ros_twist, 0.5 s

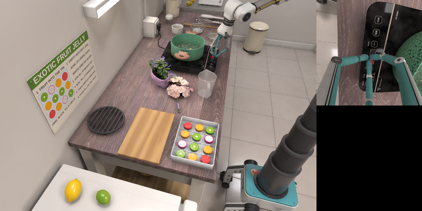R 469 -438 80, 16 -1 -99, 91 -38 15, 4, tips 0 -9 200, 7 4 200, -7 4 200. Base. Camera 475 813 808, 20 -69 -69, -96 -27 0

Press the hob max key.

twist: {linear: {x: 0.028, y: 0.154, z: -0.035}, angular: {x: 0.00, y: 0.00, z: 0.00}}
gripper: {position: 0.004}
thumb: {thumb_x: 0.000, thumb_y: 0.000, thumb_z: 0.000}
index: {index_x: 0.000, index_y: 0.000, index_z: 0.000}
middle: {middle_x: 0.000, middle_y: 0.000, middle_z: 0.000}
cmd_vel: {linear: {x: 0.000, y: 0.000}, angular: {z: 0.000}}
